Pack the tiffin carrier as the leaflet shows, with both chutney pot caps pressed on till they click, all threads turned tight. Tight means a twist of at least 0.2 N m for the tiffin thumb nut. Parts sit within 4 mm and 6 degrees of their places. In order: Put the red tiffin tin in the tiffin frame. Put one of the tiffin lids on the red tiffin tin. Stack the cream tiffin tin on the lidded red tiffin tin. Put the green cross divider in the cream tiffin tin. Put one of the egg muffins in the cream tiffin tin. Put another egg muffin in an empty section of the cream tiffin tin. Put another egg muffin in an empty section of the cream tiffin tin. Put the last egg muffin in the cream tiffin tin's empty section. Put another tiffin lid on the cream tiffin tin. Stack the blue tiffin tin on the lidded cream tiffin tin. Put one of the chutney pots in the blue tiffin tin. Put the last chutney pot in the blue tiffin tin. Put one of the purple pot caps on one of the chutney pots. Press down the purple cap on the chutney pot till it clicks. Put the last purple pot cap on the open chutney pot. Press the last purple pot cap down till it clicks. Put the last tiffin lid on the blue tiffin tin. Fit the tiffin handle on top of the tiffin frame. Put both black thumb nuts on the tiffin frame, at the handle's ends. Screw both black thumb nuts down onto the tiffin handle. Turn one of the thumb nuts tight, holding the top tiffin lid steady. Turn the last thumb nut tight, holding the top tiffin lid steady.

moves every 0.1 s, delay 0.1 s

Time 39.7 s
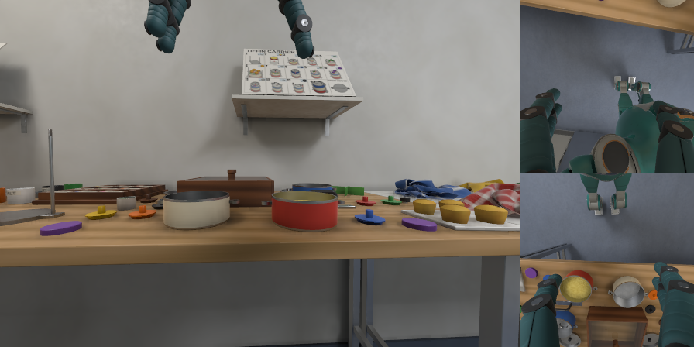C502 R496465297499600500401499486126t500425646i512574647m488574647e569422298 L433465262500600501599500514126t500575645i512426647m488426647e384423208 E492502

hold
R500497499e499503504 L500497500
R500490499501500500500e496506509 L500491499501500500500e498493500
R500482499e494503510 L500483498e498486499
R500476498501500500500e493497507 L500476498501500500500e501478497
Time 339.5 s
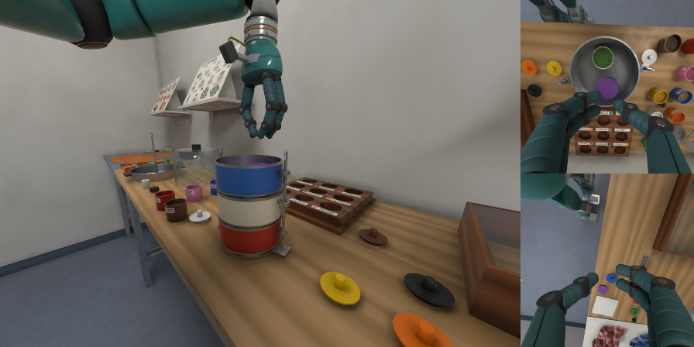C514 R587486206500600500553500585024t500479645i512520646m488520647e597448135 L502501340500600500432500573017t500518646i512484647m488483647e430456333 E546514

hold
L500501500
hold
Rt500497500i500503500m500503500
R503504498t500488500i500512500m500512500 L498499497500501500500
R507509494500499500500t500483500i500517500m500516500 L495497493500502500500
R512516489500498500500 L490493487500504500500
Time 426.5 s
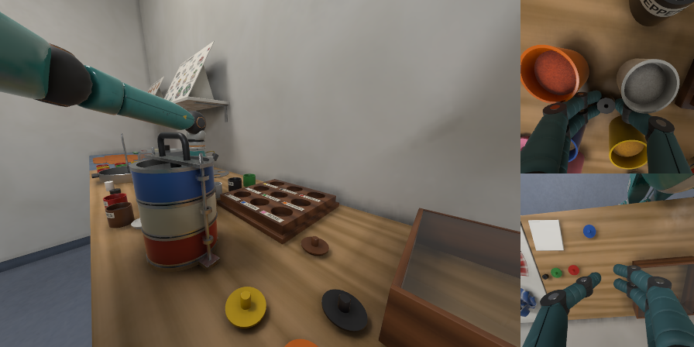C514 R587487205500600500434500575017t500483645i512517647m488516647e597449134 L450553396500600501574500432018t500519646i512484647m488484647e416479331 E546514

L500489501
L500482500t500494498
L501477498500499500500t500495498i500502499m500505498e497485499
L502473497500495500500
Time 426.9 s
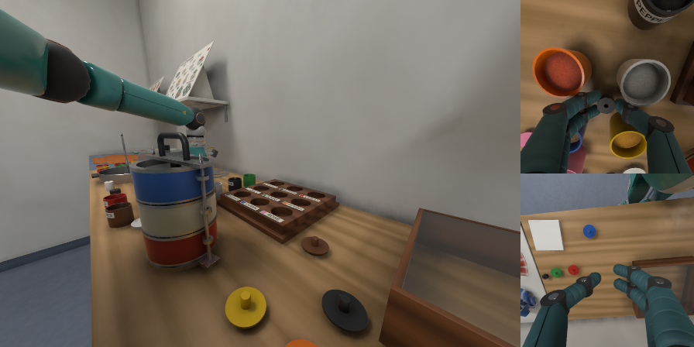C514 R587487205500600500434500575017t500483645i512517647m488516647e597449134 L450549396500600501574500432018t500518646i512484647m488484647e415477331 E546514

L503473495500492500500
L505476492500488500500
L506479489499485500500
L506481488500484500500
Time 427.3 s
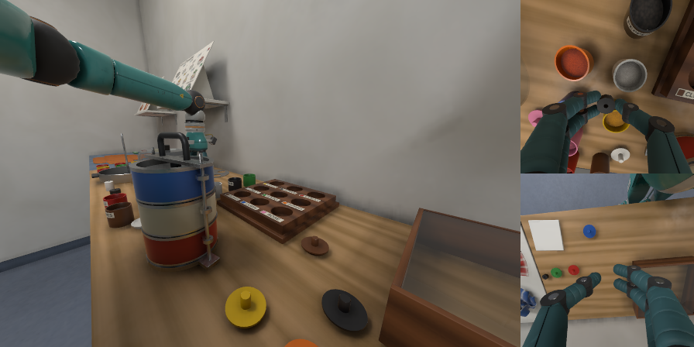C514 R587487205500600500434500575017t500483645i512517647m488516647e597449134 L451538394500600501581500442018t500518646i512483646m488483647e413470329 E546514

L507482487500483500500
L508483486500482500500
L508485485500482500500
L508485484500482500500
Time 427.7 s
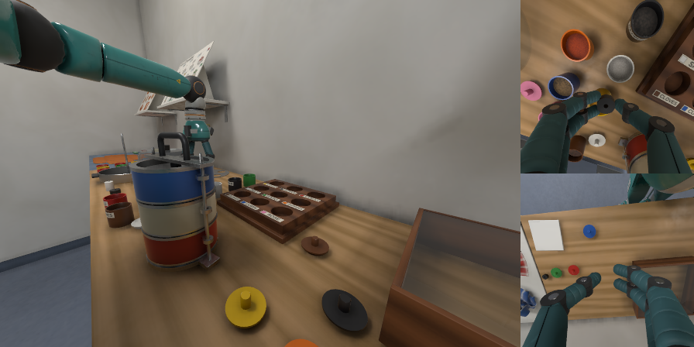C514 R587487205500600500434500575017t500483645i512517647m488516647e597449134 L454530388500600501593500464018t500518646i512483646m488483647e410465327 E546514

L508484483500481500500
L509484482500482500500
L509485481499482500500
L509485480499482500500
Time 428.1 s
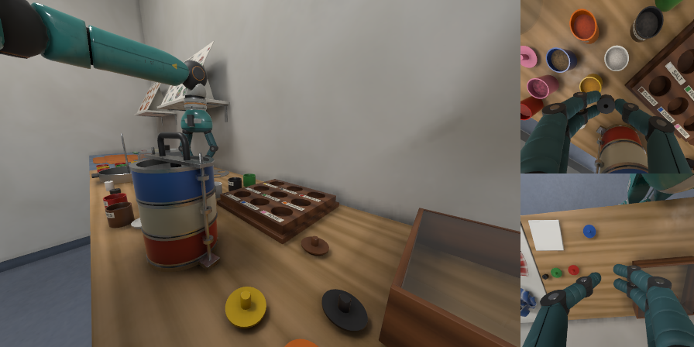C514 R587487205500600500434500575017t500483645i512517647m488516647e597449134 L458523380500600501600500491018t500518646i512483646m488483647e407461325 E546514

L509484480500482500500
L510484479500482500500
L510485478500482500500
L510485478500482500500
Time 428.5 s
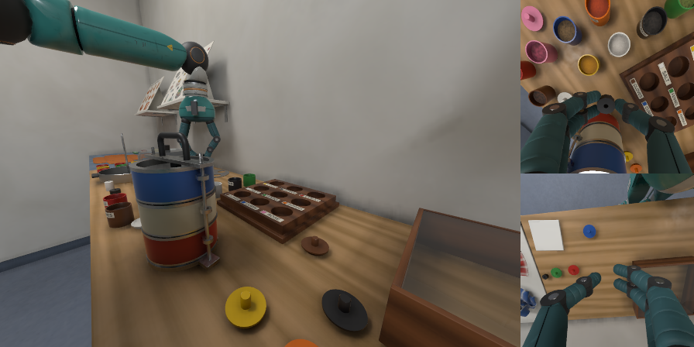C514 R587487205500600500434500575017t500483645i512517647m488516647e597449134 L462516371500600501598500519018t500518646i512483646m488483647e404458323 E546514

L509485478500481500500
L509485477499481500500
L510485476499482500500
L510485476500482501500
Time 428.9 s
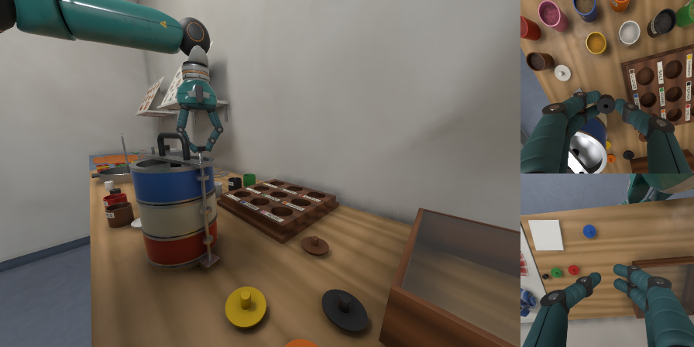C514 R587487205500600500434500575017t500483645i512517647m488516647e597449134 L466509361500600500589499546018t500518646i512483646m488483647e403455321 E546514

L510486476500482501500
L510486476500482500500
L510486476500482500500
L509487475500482500500
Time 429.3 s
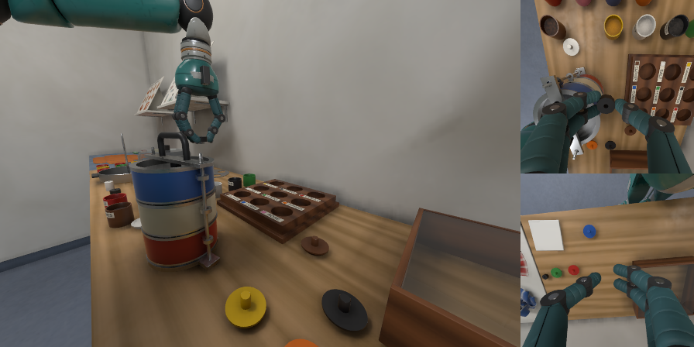C514 R587487206500600500434500575017t500483645i512517647m488516647e597449134 L470503350500600501573500568018t500518646i512483646m488483647e402453320 E546514

L510487475500482500500
L509487475500481500500
L510488474500482499500
L509489474500482500500
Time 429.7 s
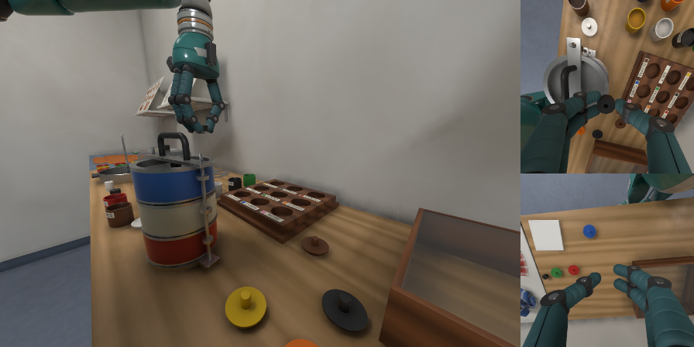C514 R587487206500600500434500575017t500483645i512517647m488516647e597449134 L474497339500600501552499586018t500518646i512483646m488483647e403452320 E546514

L509489474499482500500
L509489474499482500500
L509489473500482500500
L509490473500482500500
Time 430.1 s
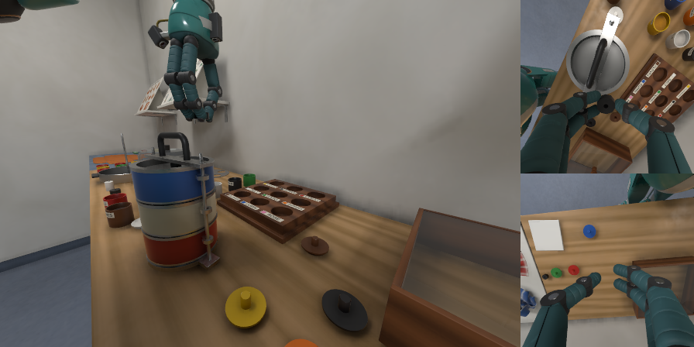C514 R587487206500600500434500575017t500483645i512517647m488516647e597449134 L478492327500600500527500596018t500518646i512483646m488483647e406452322 E546514

L509491475500482500500
L507492478500484500500e510497505
L506494482500488500500e508495503
L504496487499491500500e507496502
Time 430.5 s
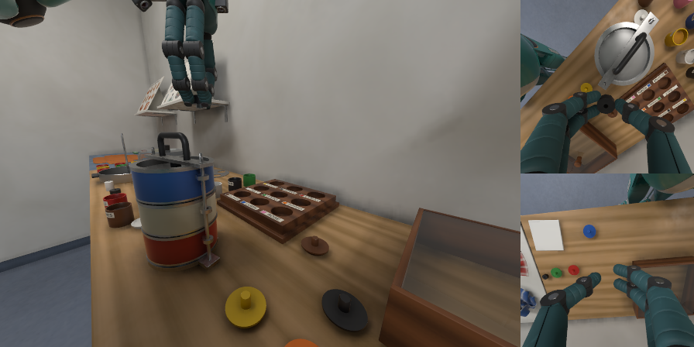C514 R587487206500600500434500575017t500483645i512517647m488516647e597449134 L482488316500600501501499600018t500518646i512483646m488483647e411451324 E546514

L503497491499494499500e503499501
hold
L500499499
hold
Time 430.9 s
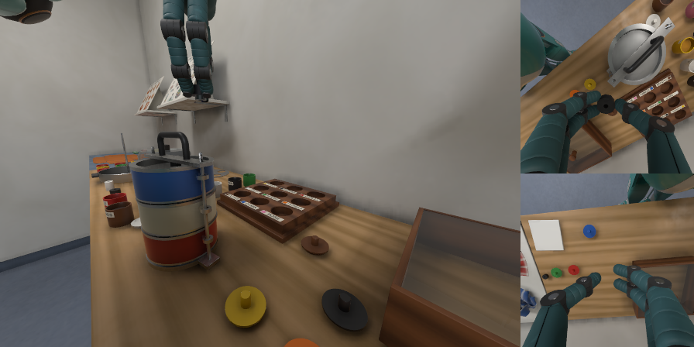C514 R587486205501600500434500575017t500483645i512517647m488516647e597449134 L483487312501600500491500600018t500518646i512483646m488483647e412450325 E546514

hold
R505504497500498500500t500495500i500504500m500504500
R510508494500496500500t500491500i500508500m500509500
R518513490500494500500i500508500m500508500
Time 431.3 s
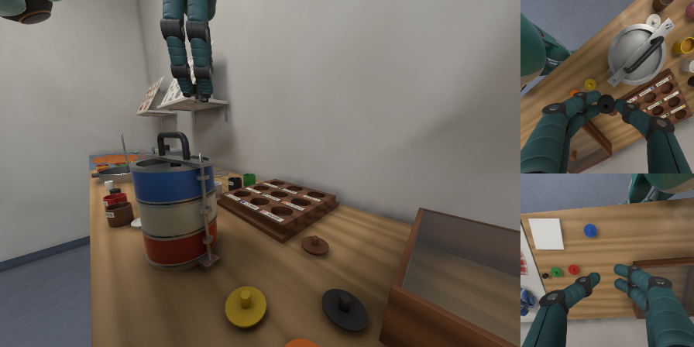C514 R589488205500600500432500574021t500480645i512518647m488518647e596449134 L483487312501600500492500600018t500518646i512483646m488483647e412450325 E546514

R525518487500491500500
R532524483500488500500
R536527480500486500500
R538529479500486500500
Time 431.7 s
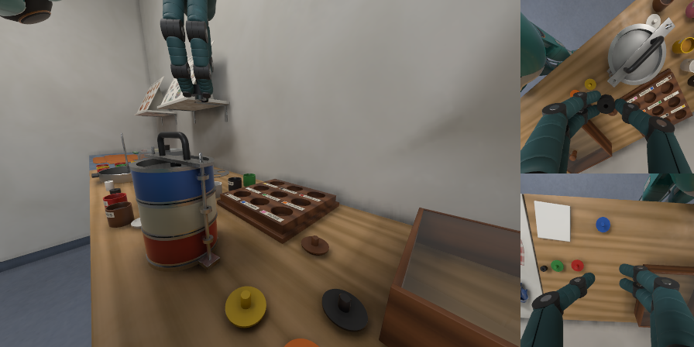C514 R601497198500600500422500563034t500474645i512525647m488525647e592450127 L483487312501600500492500600018t500518646i512483646m488483647e412450325 E546514

R539529480500486500500
R539529479500485499500
R539529479500485499500
R538529479500485500500
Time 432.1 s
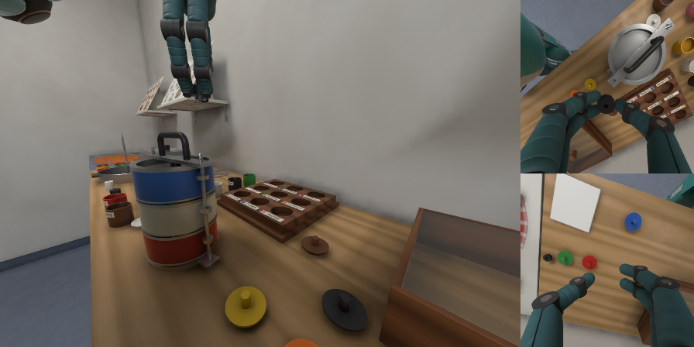C514 R618509189500600500410500544034t500474645i512525647m488525647e588450121 L483487312501600500492500600018t500518646i512483646m488483647e412450325 E546514

R538529480501485500500
R539529480501485499500
R539529479500486499500
R538529480500486499500
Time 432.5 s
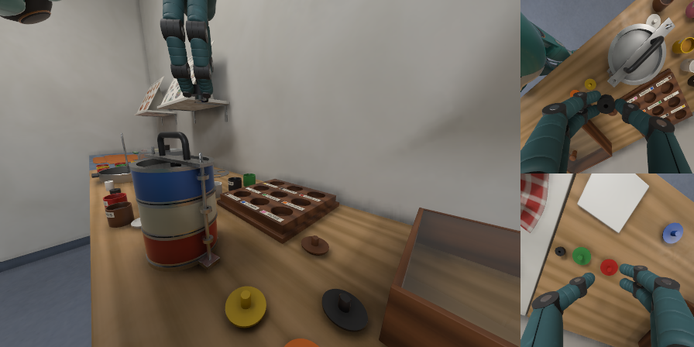C514 R635522180500600500403500523034t500474645i512525647m488525647e590453122 L483487312501600500492500600018t500518646i512483646m488483647e412450325 E546514

R539528480500485499500
R538528480500485500500
R537528481500486500500
R533525483500488499500e512513514
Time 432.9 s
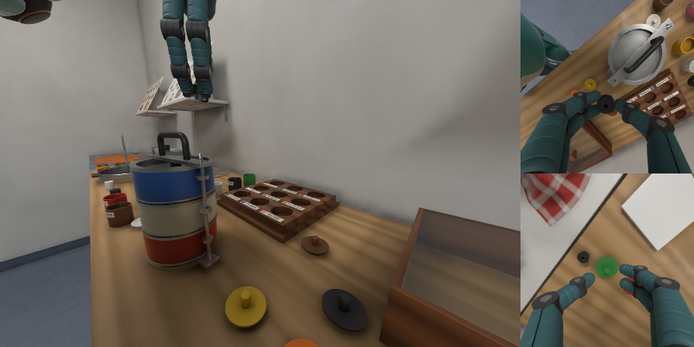C514 R652535171499600500400499502034t500474645i512525647m488525647e595459126 L483487312501600500492500600018t500518646i512483646m488483647e412450325 E546514

R526520486500490499500e511512513
R518512492500493499500
R511508494500495499500
R506505497 L500501500500500501500
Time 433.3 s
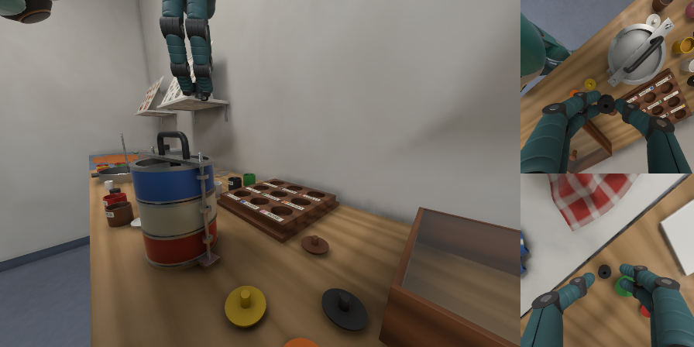C514 R663542166499600501401500488034t500474645i512525647m488525647e599465131 L483486312501600500492500600018t500518646i512483646m488483647e412450325 E546514

hold
hold
hold
hold
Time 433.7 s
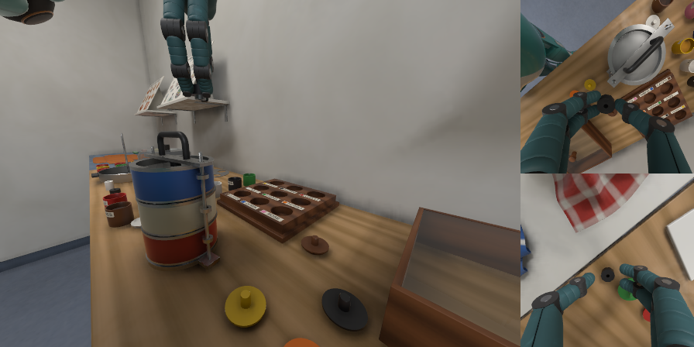C514 R664543166500600500401500487034t500474645i512525647m488525647e600466132 L483487312500600500492500600018t500518646i512483646m488483647e413450325 E546514

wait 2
R500500501500499500500
R500501501500497500500
R500503503500495500500
R500504504500493500500
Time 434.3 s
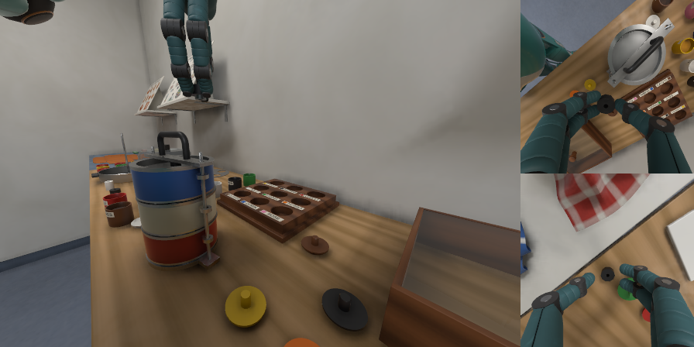C514 R664543166500600500401500485034t500474645i512525647m488525647e600466132 L483487312500600500492500600018t500518646i512483646m488483647e413450325 E546514

R499504504500491500500
R499505505499489500500
R500505505499490500500
R500505505500491500500
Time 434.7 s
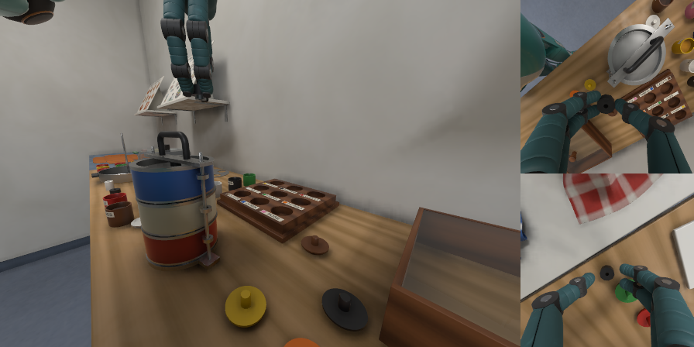C514 R663545168500600500404500472034t500474645i512525647m488525647e600467133 L483487312500600500492500600018t500518646i512483646m488483647e413450325 E546514

R500506503500493500500
R500509502500495500500
R500511501500497500500
R500511500
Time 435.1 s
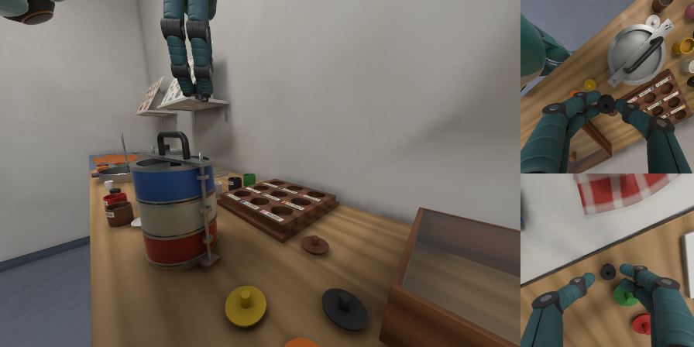C514 R663548169500600499408500461034t500474645i512525647m488525647e601469134 L483487312500600500492500600018t500518646i512483646m488483647e413450325 E546514

R500510500
R499507500
R499504500
R500501500
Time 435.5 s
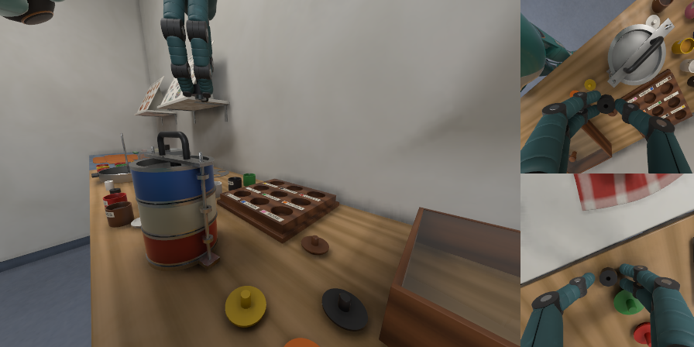C514 R663552169500600499408500460034t500474645i512525647m488525647e602471134 L483487312500600500492500600018t500518646i512483646m488483647e413450325 E546514

hold
hold
Rt500505500i500494500m500495500
hold
Rt500505500i500494500m500495500
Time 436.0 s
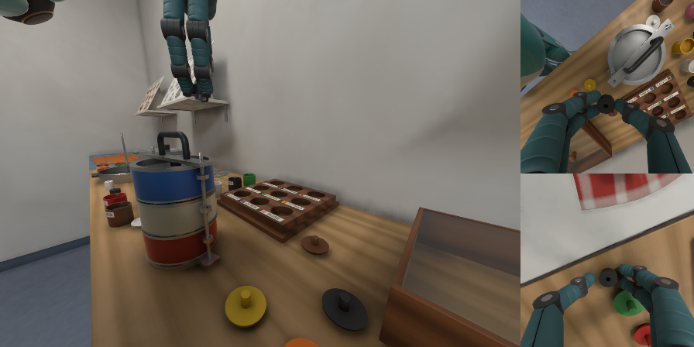C514 R663552169500600499408500460030t500476645i512523647m488523647e602471134 L483487312500600500492500600018t500518646i512483646m488483647e413450325 E546514

Rt500505500i500494500m500495500
Rt500505500i500494500m500495500
Rt500505500i500494500m500495500
Rt500499500i500499499m500495500
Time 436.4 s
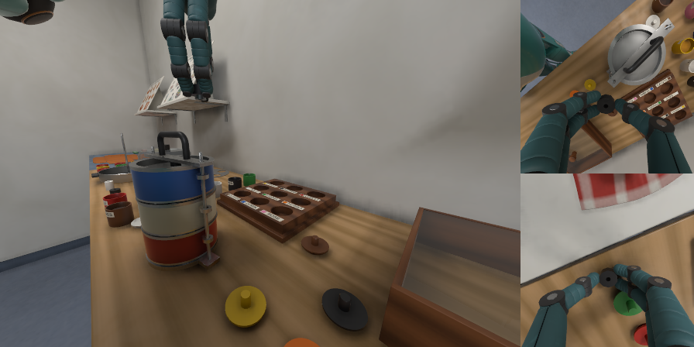C514 R663552169500600499408500460019t500481646i512517647m488517647e602471134 L483487312500600500492500600018t500518646i512483646m488483647e413450325 E546514

Rt500502500i500497499m500499500
Rt500506498i500495498m500497499
Rt500506498i500496499m500499499
Rm500497499
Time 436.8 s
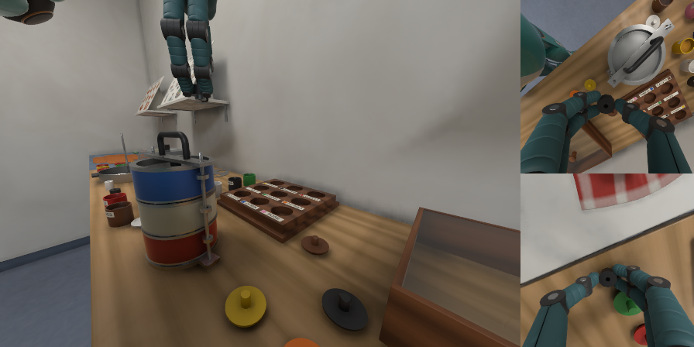C514 R663552169500600499408500460017t500482646i512516647m488516647e602471134 L483487312500600500492500600018t500518646i512483646m488483647e413450325 E546514

Ri500496499
hold
Ri500495499
hold
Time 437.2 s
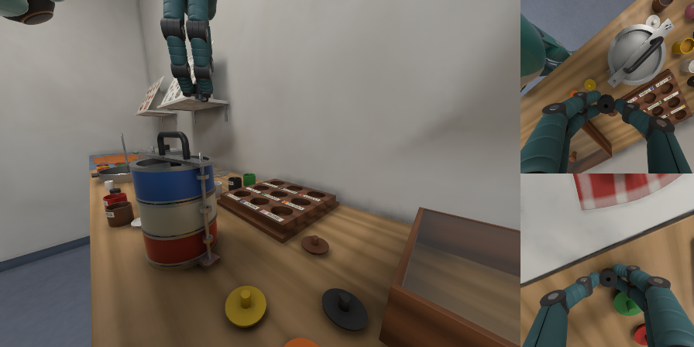C514 R663552169500600499408500460017t500482645i512516647m488516647e602471134 L483487312500600500492500600018t500518646i512483646m488483647e413450325 E546514

R500497500t500507498i500493498m500494498 Lt500491497i500505499m500507499
R500493500t500510496i500491497m500492497 Lt500489496i500507498m500508498
R498487502500498500500t500511496 Lm500509498
R495481506500496500500 Lm500510497
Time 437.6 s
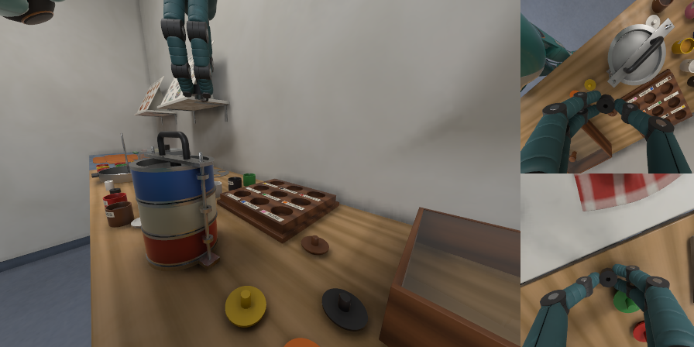C514 R663550169500600499408500460016t500483645i512515647m488516647e601470134 L483487312500600500492500600017t500517645i512483647m488483648e413450325 E546514

R489476513500492500500 Li500507497
R481474521500488501500t500509497
R474474527500485501500
R469475531500483501500
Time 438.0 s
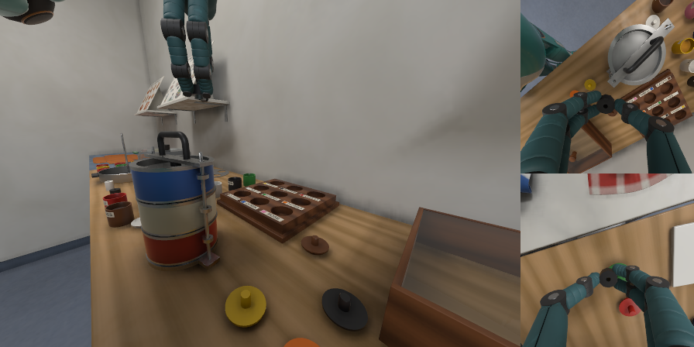C514 R657540176500600499415500447016t500483645i512515647m488516646e600466132 L483487312500600500492500600017t500517645i512484646m488483648e413450325 E546514

R466476534500483501500t500510497
R465478534500484501500t500511496i500490496m500492497
R464479535500484501500i500491497m500493498e501492505
R463481535500485501500i500490496m500492497e503493508
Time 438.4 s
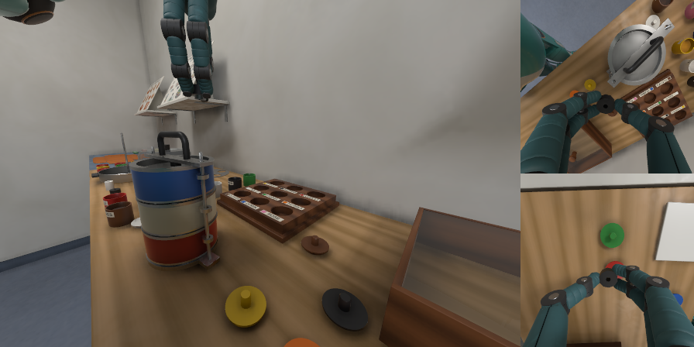C514 R642530191500600499431499428015t500483645i512515647m488515646e599462131 L483487312500600500492500600017t500517645i512484646m488483648e413450325 E546514

R462481535500486501500t500512495
R462484534500486501500t500513495i500489496m500491497
R463481534501486501500
R462483534501486501500
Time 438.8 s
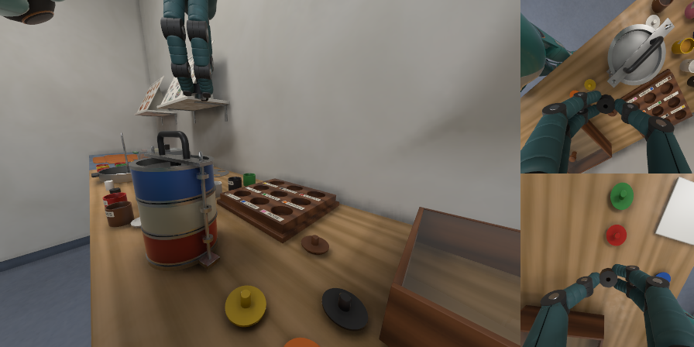C514 R625521206500600499449499414015t500483645i512515647m488515646e600460135 L483487312500600500492500600017t500517645i512484646m488483648e413450325 E546514

R461483534500486501500
R461483534500486501500
R462483534500486500500e510498531
R462483534501486500500
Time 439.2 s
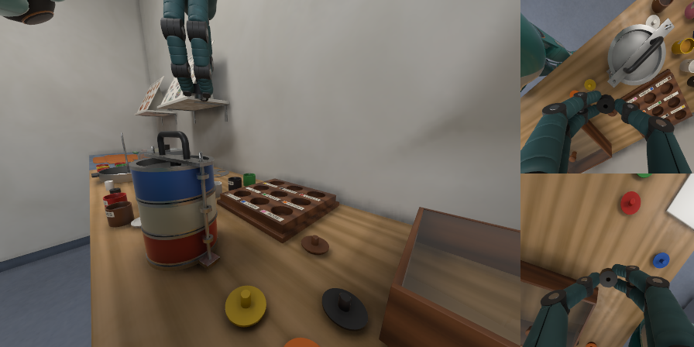C514 R608514221500600499468499405015t500483645i512515647m488515646e605461145 L483487312500600500492500600017t500517645i512484646m488483648e413450325 E546514

R461483534501486501500 L503500498
R461484534500486501500 L508501494
R462484534500486500500 L516502489
R462484534500486500500e500494546 L525504483
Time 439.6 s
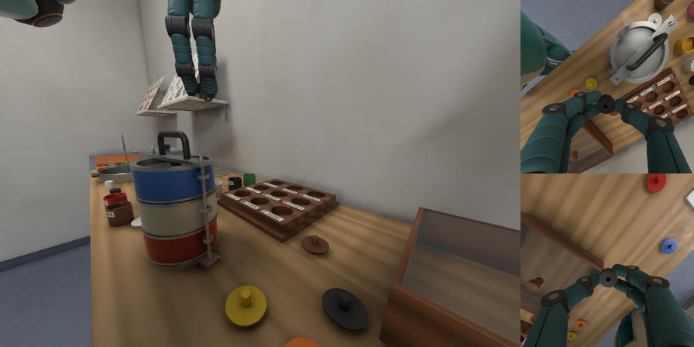C514 R591506236500600499489499401015t500483645i512515647m488515646e609460162 L485487310500600500492500600017t500517645i512484646m488483648e415450327 E546514

R462484534500487501500e497491547 L533505476
R462483534500487501500 L539505471
R461485533500487500500 L542507468500500499500
R462483533501486500500 L544505468e558493501
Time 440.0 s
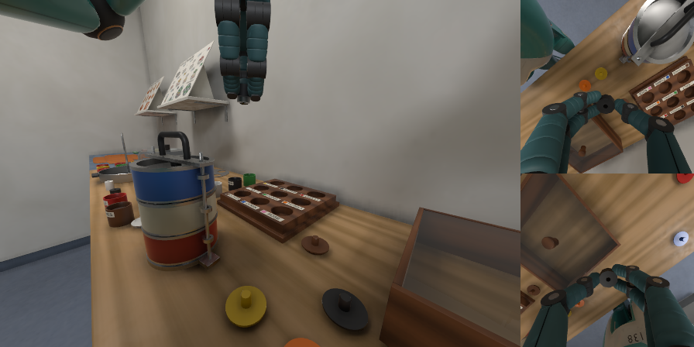C514 R574499251500600499510499400015t500483645i512515647m488515646e607457184 L500489299500600500492500600017t500517645i512484646m488483648e435452333 E546514

R465485531501487500500 L540505470t500489496i500507498m500511496e550488496
R470487526501490500500 L533505475t500488496m500512496e543491493
R477491519500492500500 L525504481500500500500t500487495i500509497m500513495
R484494513500494500500 L517502487t500488496i500508498m500512496
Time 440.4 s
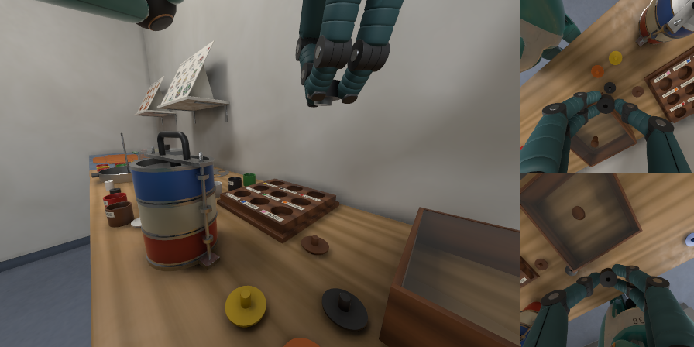C514 R559493263500600499527499404015t500483645i512515647m488515646e601453203 L516492287500600500492500600017t500517645i512484646m488483648e457449332 E546514

R491496508 L510501493t500490496i500506498m500510496
R497498503501499501500
hold
hold
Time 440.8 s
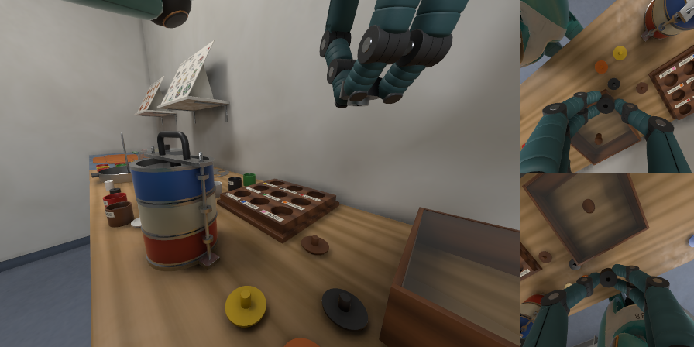C514 R556492266500600500531500405015t500483645i512515647m488515646e598452208 L520492284500600500492500600017t500517645i512484646m488483647e464449331 E546514

hold
L500501500
B499502500
B498505500
B497509500
